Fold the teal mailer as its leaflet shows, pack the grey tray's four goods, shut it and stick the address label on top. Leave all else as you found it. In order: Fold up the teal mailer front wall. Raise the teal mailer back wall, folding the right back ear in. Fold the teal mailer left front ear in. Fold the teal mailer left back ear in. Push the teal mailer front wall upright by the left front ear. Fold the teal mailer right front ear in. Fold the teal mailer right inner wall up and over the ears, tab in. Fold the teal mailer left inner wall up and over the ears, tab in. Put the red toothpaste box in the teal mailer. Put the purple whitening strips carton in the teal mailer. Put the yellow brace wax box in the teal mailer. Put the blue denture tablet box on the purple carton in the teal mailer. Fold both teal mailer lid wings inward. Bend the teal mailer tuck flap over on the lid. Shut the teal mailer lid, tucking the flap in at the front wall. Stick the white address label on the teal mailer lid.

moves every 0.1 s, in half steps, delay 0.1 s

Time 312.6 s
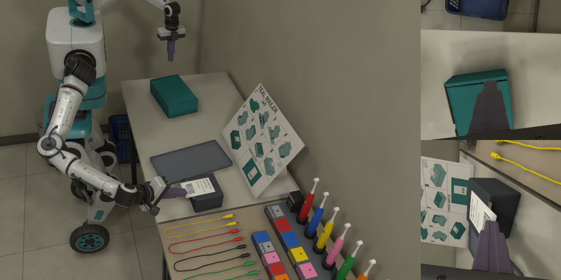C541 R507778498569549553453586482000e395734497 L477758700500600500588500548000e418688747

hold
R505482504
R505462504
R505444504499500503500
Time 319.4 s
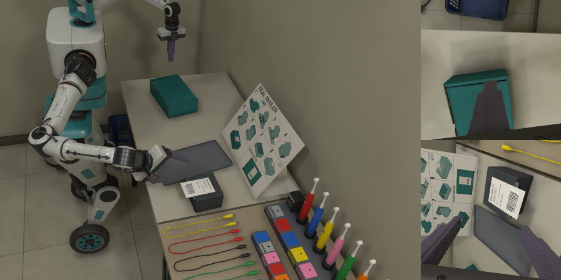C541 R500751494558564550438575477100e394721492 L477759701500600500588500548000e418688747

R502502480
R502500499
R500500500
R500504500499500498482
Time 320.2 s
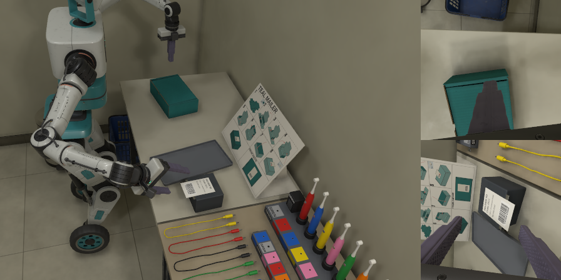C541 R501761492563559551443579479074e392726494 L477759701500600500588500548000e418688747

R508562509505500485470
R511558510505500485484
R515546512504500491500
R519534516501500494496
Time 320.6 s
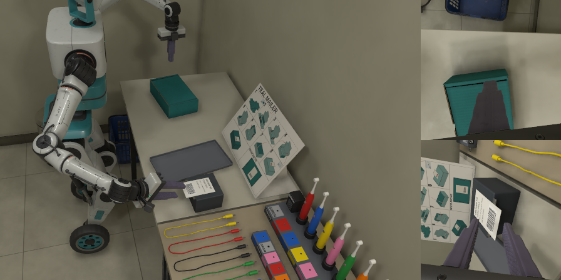C541 R503774495568550553451585482040e393733497 L477759700500600500588500548000e418688747

R524526520501500497500
R524522520501500497500
R516514511
hold
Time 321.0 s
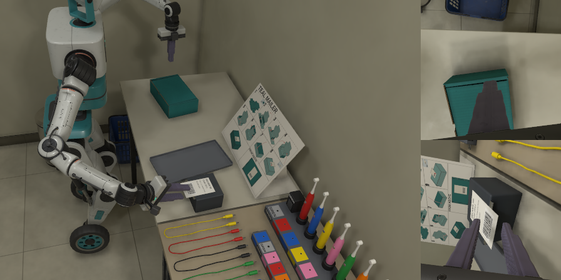C541 R508778498569548554453587482036e396736497 L477759701500600500588500548000e418688747

R500500500
hold
R500500500500500500464
hold
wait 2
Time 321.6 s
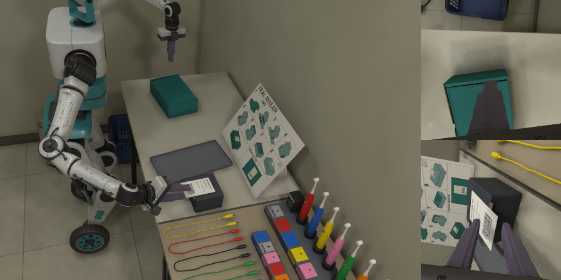C541 R508778498569549554453586482031e396736497 L477759701500600500588500548000e418688747

hold
hold
R499506498
R497494499
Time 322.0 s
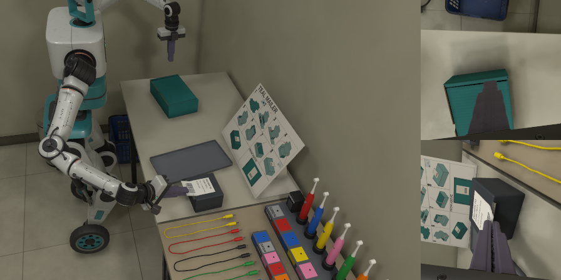C541 R508777499570547554454587482001e396736498 L477759701500600500588500548000e418688747

R497478499
R497466499499500506500
R493456497498500508500 L499498498
R500442500496500512500
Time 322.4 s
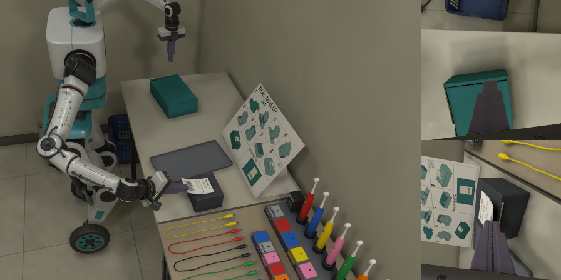C541 R508770498568550553451586482000e394732496 L477759700500600500588500548000e418688747

R504434502493500516500
R503428505493500519500
R502432503494500518500
R501460502496498509500
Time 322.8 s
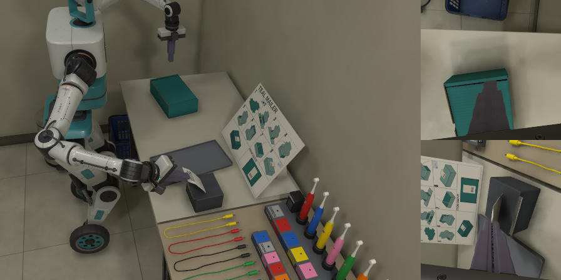C541 R508755499561561550441578478000e397722492 L477759700500600500588500548000e418688746

R500488500
R502498499500500500500 L500500500
R500500500
hold
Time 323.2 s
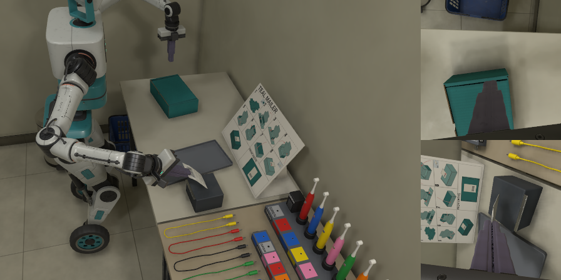C541 R508753499560562550440576477000e398721492 L477759700500600500588500548000e418688746

R500500507
R496498543501498502500
R491496584499498503500e479508504
R488496602498498504500e477508505
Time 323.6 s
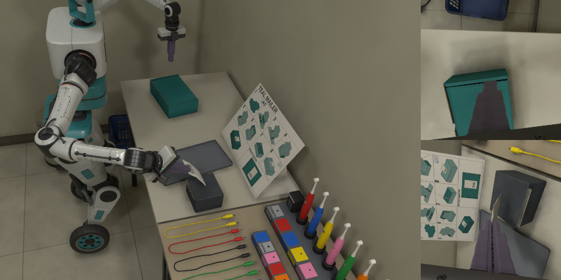C541 R508753508559563550439576477000e396722492 L477759700500600500588500548000e418688746

R487496604498496504500e485500502
R489498603498496504500e493494500
R489496603499496503500e501490497
R487496604500496504500e507488496
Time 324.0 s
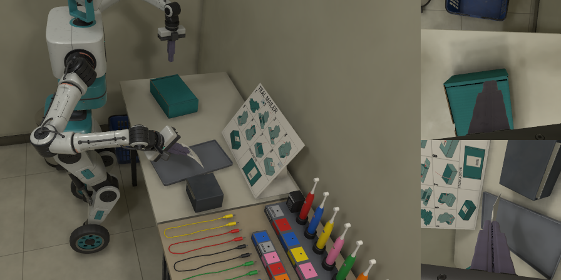C541 R505752531556565550438574474000e393721492 L477759700500600500588500548000e418688747

R488496602499496506500e516488495
R488496602498496504500
R489494603499496503500
R489494603500496504500
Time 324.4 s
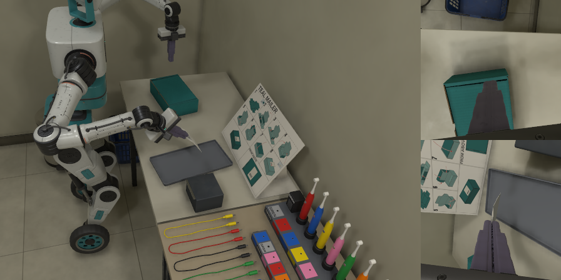C541 R503751554553568551436571471000e399716491 L477759700500600500588500548000e418688746

R489496603500496504500
R489496603498496504500e567472498
R489496603498496504500e577470502
R489494603500496504500
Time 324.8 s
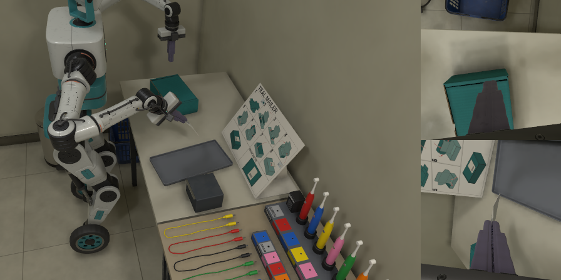C541 R501750577549570551435569468000e413709491 L477759700500600500588500548000e418688746

R488496602500496504500
R488496602499496503500
R489496603498498504500
R489496603499498506500
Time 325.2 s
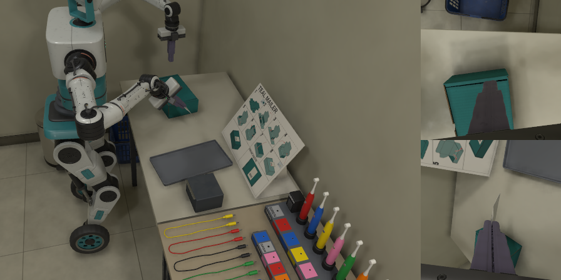C541 R498750600546572552434566466000e436699497 L477759700500600500588500548000e418688746

R486496603500496504500e600446565
R478500601502496499500e590454573
R470504596503498493500
R461512593506500491500
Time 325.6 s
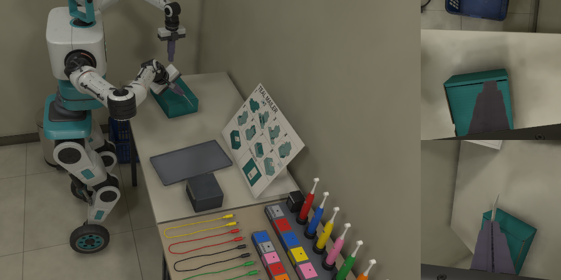C541 R494750622545572553435567464000e457690512 L477759700500600500588500548000e418688746

R456516591508500490500
R453516591509500488500
R452516589508500486500
R452514589508500486500e560528627
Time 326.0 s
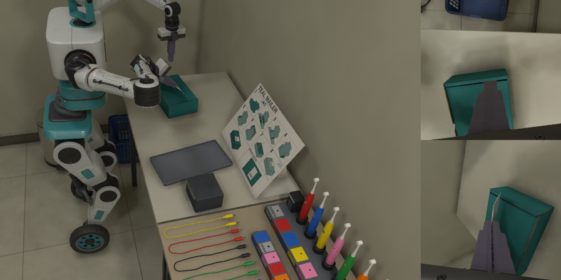C541 R484754642551565556441574468000e473693535 L477759700500600500588500548000e418688746

R453512583509500488500e544532628
R471508551e523520578
R490504518503500498500
R500500500
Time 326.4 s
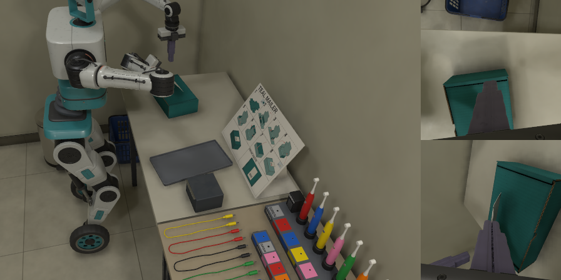C541 R478755654555559559446579471000e480698553 L477759701500600500588500548000e418688747

hold
hold
hold
R500520500501500497500 L520506468
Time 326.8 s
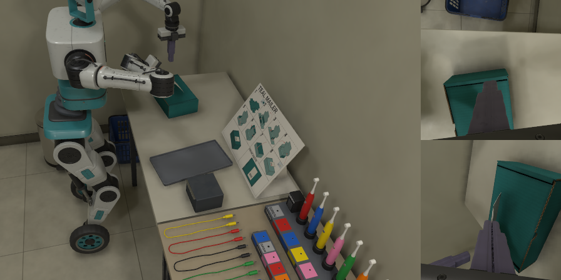C541 R478755654555559559446579471000e480698552 L477759700500600500588500548000e418688747

R500538500501500494500 L538512436
R502546499503500493500 L546514422e564496444
R502544499504500495500 L547512424
R497544499504500495500 L546512427
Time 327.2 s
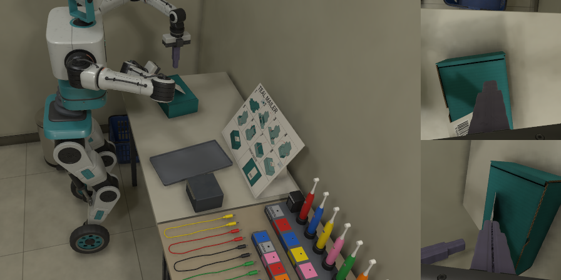C541 R478764654557556560449582473000e480706554 L486761685499600500588501548000e431688735

R497544499503500493500 L546516427
R500544500503500493500e497538507 L544520430
R500542500503500493500e497534507 L537524439
R498526501e499520503 L523538462
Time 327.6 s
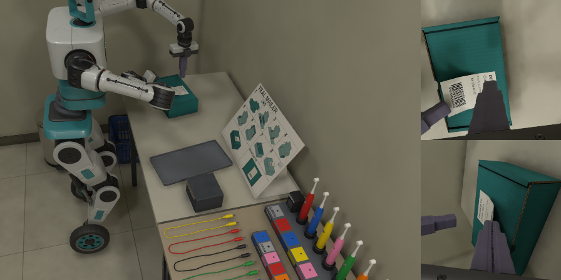C541 R477774654560551561453585475000e479715555 L495765670499600500588501548000e441691721

L509550485
L502554496
R500500500 L502550499e503518498
L500540500
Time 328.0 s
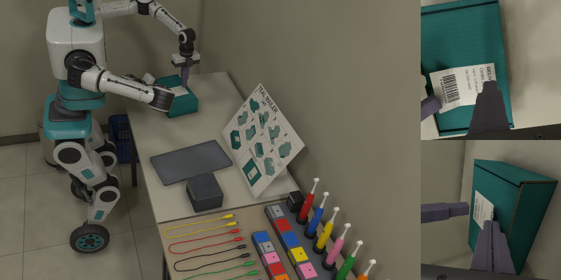C541 R477775654560551561454585475000e479716556 L497777668499600500588501548000e443696719

L498530501
L498516501
hold
hold
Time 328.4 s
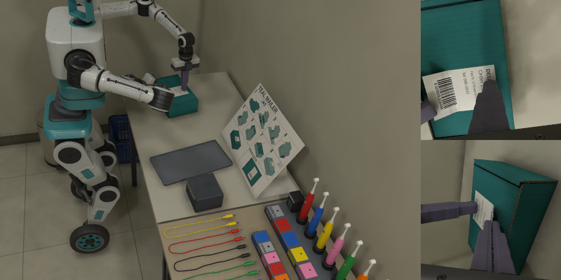C541 R477775654560551561454585475000e479716555 L497779668500600500588500548000e443697719

hold
R500498500500500500510
R502496499500500500509
hold
R502494496
R508492471
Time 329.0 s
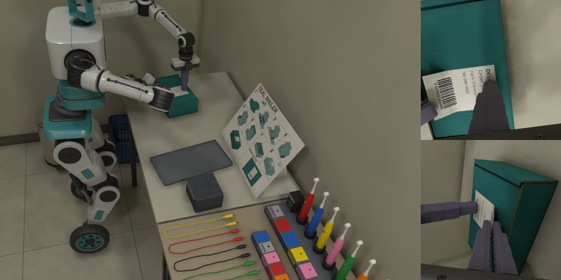C541 R478775654560551561454585475010e479716555 L497779668500600500588500548000e443697719

R517490447
R523488443499500503503
R528486447497500507519e481454424 L498510501500500500510
R533480451491500515500e481428432 L498498501
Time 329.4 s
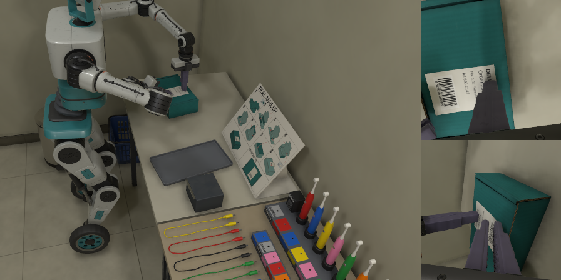C541 R481772643559552561452584475009e476709539 L497779668500600500588500548000e443697719

R536474456485500526535e475404440 L496484500501500502524e498500501
R537468458483500529500 L479484489e496488505
R538464455481500530518 L460492478500502500511e494484509
R535466454484500531500 L457502477e495492508
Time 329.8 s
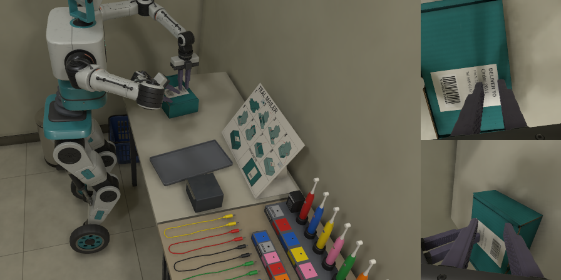C541 R489766633548568555438571466054e469687528 L493777666500600501588500548033e443695720

R533466458486500530500 L464508480498500501500e495498508
R524476474491500520500 L478516488
R507490493495500508500 L491524496
L499520498
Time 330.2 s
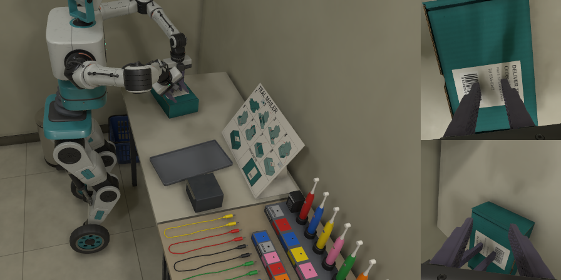C541 R495760626535580549427556461060e463675525 L487779663500600500588500547035e442696721

L500514500
L500502500
L497488499
L483486492
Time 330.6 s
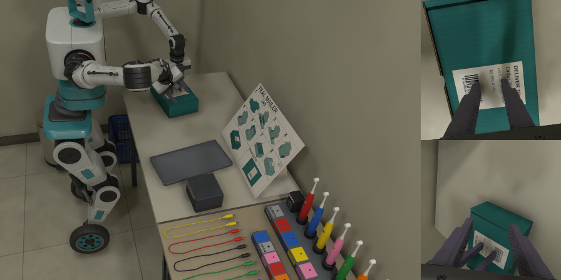C541 R495760626535580548427556461060e463675526 L487779663500600500588500547035e442695721

L468494482
L472512485500500500500
R502500499 L489524493
L499520498
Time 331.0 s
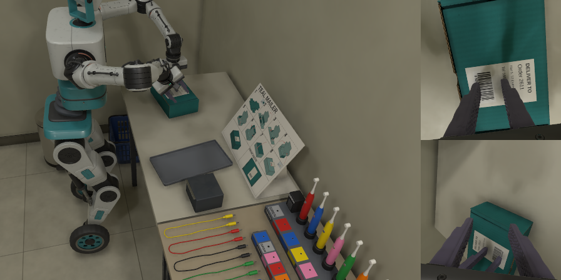C541 R495760626535580548427556461060e463675526 L482779660500600500588500547035e442696722

hold
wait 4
R503502501
hold
hold
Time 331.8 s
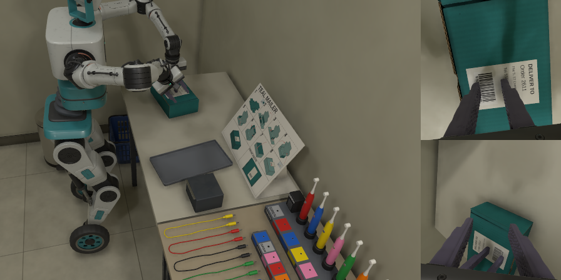C541 R495760626535580548427556461060e463675526 L482779660501600501588499547035e442696721

L500486500
L498460504498500501509e493472507
L494446528
L487448555500500500521
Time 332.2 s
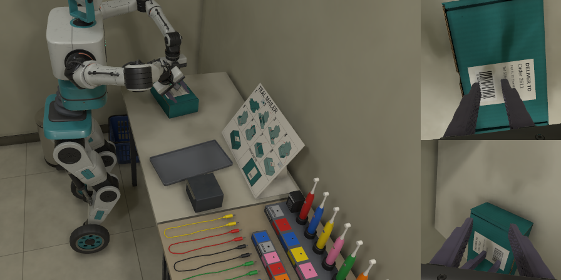C541 R495760626535580548427556461060e463675526 L481772662501600500588499548041e440691724

L479456576
L476462586501500502515
L466466589501498502500
L458470587501496502515e430488565
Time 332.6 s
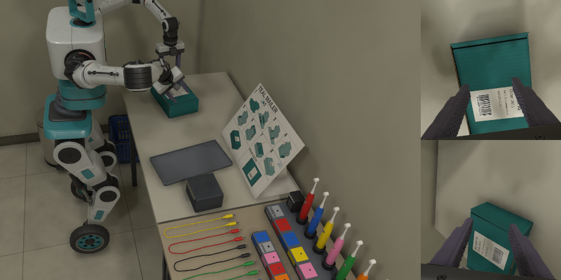C541 R495760626535580548427556461060e463675526 L476764681500600500588500548071e428688738

L451474585500494500500e425488558
L446474583501492502514e420496557
L444476584501490502500e417502552
L449478577501492502500e420502542
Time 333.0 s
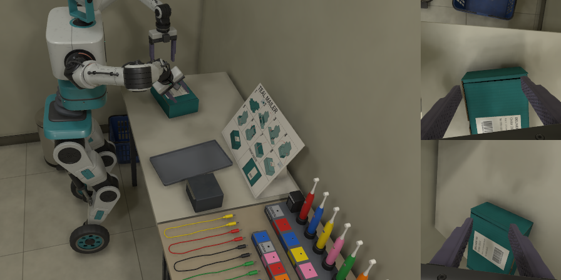C541 R495760626535580549427556461060e463675526 L465758699501600500585499553100e410687751

L467488546501496502500
L491496515
hold
hold
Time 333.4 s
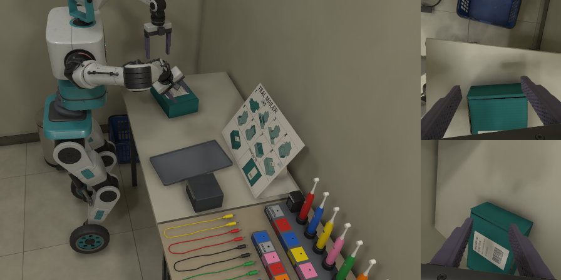C541 R495760626535580548427556461060e463675526 L461756705500600500584500555100e404687754

R500500500
hold
hold
hold
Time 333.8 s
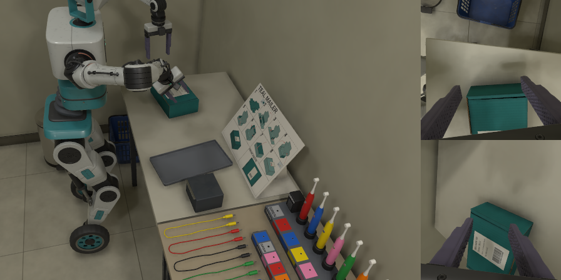C541 R495760626535580548427556461060e463675526 L461756705500600500584500555100e404687754

hold
hold
hold
hold
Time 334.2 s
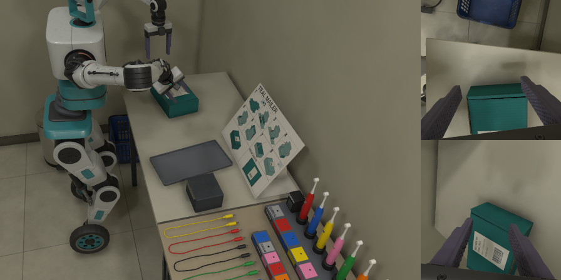C541 R495760626535580548427556461060e463675526 L461756705500600500584500555100e404687754

done
